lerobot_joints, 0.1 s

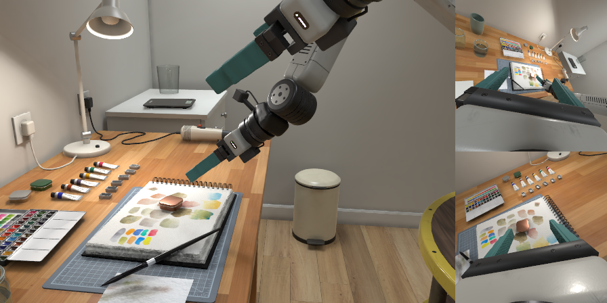R joints 42 41 29 123 24 -39 138, 675 -337 119, 73 -22 -64, -29 -96 0, 90. L joints -8 -5 -3 136 93 24 87, 550 15 400, 67 -55 -50, -39 -83 40, 110. Camera 498 542 445, 13 -94 -30, -99 -14 0
{"right_j1.pos": 41.6, "right_j2.pos": 41.3, "right_j3.pos": 28.9, "right_j4.pos": 123.1, "right_j5.pos": 23.8, "right_j6.pos": -38.9, "right_j7.pos": 137.5, "right_grip.pos": 82, "left_j1.pos": -7.8, "left_j2.pos": -4.7, "left_j3.pos": -2.5, "left_j4.pos": 135.6, "left_j5.pos": 93.2, "left_j6.pos": 23.6, "left_j7.pos": 86.8, "left_grip.pos": 100}

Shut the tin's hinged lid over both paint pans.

{"right_j1.pos": 42.0, "right_j2.pos": 37.4, "right_j3.pos": 29.3, "right_j4.pos": 126.2, "right_j5.pos": 26.1, "right_j6.pos": -36.7, "right_j7.pos": 137.4, "right_grip.pos": 82, "left_j1.pos": -7.8, "left_j2.pos": -4.7, "left_j3.pos": -2.5, "left_j4.pos": 135.6, "left_j5.pos": 93.2, "left_j6.pos": 23.6, "left_j7.pos": 86.7, "left_grip.pos": 100}
